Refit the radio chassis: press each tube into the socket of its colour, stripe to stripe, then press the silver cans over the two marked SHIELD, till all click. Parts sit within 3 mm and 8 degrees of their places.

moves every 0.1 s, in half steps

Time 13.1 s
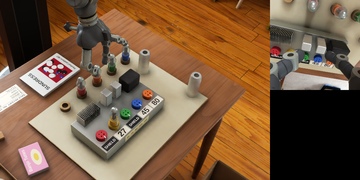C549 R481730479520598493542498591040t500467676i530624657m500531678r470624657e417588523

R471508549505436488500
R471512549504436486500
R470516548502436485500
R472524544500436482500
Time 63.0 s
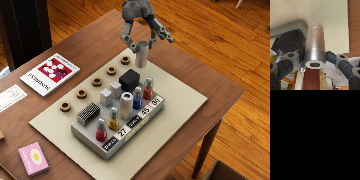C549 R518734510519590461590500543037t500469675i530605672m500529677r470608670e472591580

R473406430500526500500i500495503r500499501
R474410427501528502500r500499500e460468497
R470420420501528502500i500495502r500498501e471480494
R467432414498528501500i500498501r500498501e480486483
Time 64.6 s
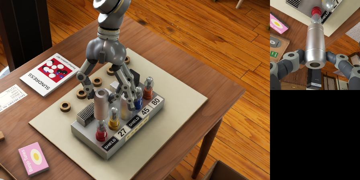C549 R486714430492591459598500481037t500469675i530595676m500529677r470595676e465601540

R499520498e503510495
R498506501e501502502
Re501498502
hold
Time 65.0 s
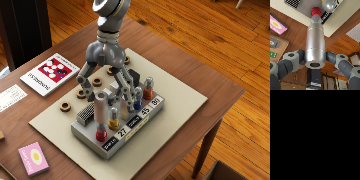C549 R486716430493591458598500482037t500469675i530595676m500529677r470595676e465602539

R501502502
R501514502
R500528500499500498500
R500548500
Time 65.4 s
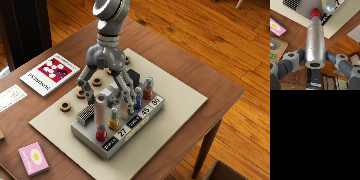C549 R486721430493590458598499482037t500469675i530595676m500529677r470595676e466603539

R500564500
R500570500
R500566500
R500556500
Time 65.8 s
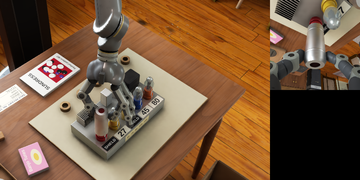C549 R486736430493590458598499482037t500469675i530595676m500529677r470595676e469611534

R501546502
R498536501
R498530501
R498528501
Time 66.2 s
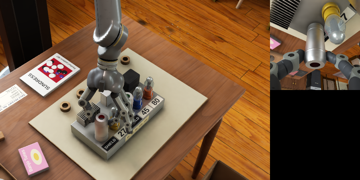C549 R486744430493590458598499482037t500469675i530595676m500529677r470595676e471616532

R500526500
R500528503
R500534503
R501534502
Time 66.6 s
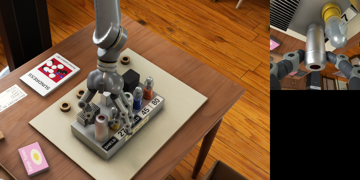C549 R486746430493590457598499482037t500469674i530595676m500530677r470595676e471618531

hold
hold
R498514501
R498504501
R500500500
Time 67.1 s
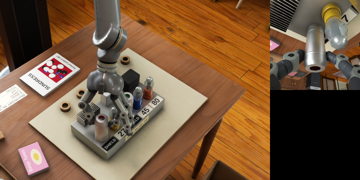C549 R486746430494590457598499482037t500469675i530595676m500529677r470595676e471618531

R500498500
R500496500
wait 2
R498500501t500515496m500477493
Rt500500499m500499500
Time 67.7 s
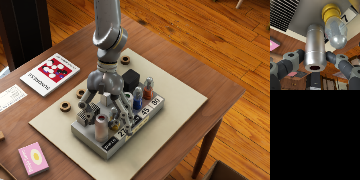C549 R486745430494590458598499482037t500469675i530595676m500529677r470595676e470618531

Rt500498500m500501500
R500500500t500497500m500502500
R500498500t500497500m500503500
R501496502t500494500i500509496m500506500r500508496
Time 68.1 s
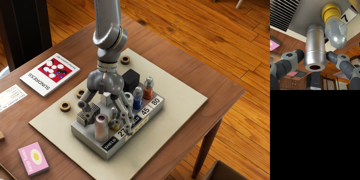C549 R486745430493590458598499482044t500465675i530595676m500533677r470595676e471618531

R501486504t500494500i500517491m500506500r500517491
R501474510t500495501i500519489r500521487
R502456517t500493501i500515490m500506501r500519486
R503438521i500512491r500513489
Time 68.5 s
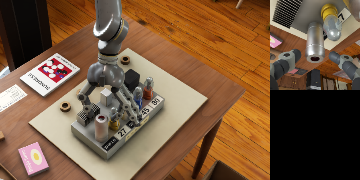C549 R486737433493590457598499482058t500459676i530614665m500540678r470617663e470613534

R504424526i500511491r500509493
R504416529m500502500r500506496
R505422527
R503434524
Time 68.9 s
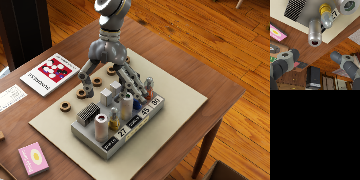C549 R487720439494590457598498482063t500456676i530623658m500542678r470624658e467601543

R503456516i500501499r500501499
R502474509i500501499
R500488503
hold
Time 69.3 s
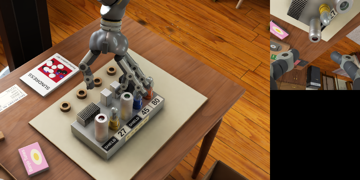C549 R487715441493590458598499482063t500456676i530624657m500543678r470623659e465596547

hold
hold
hold
hold
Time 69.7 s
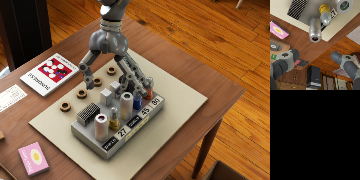C549 R487715441493590458598499482063t500456676i530624657m500543678r470623659e465596547

hold
hold
hold
hold
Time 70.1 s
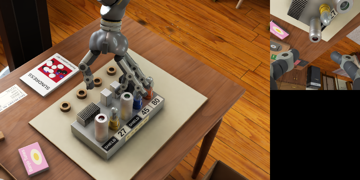C549 R487715441493590458598499482063t500456676i530624657m500543678r470623659e465596547

done
